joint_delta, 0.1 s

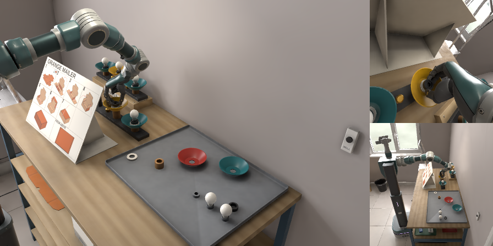R joints 48 113 -113 61 4 69 53, 98 -683 97, 0 1 -100, 87 49 0, 22, tips 14 29 124, 24 67 125, 6 64 124, -10 41 56, -22 42 51. Torso joints 790. Base. Camera -927 173 787, 52 -68 -52, -79 -62 3

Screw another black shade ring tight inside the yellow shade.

R484580501650601288629485t505520494i498489498m500492497r500502500l500500500 B500500500
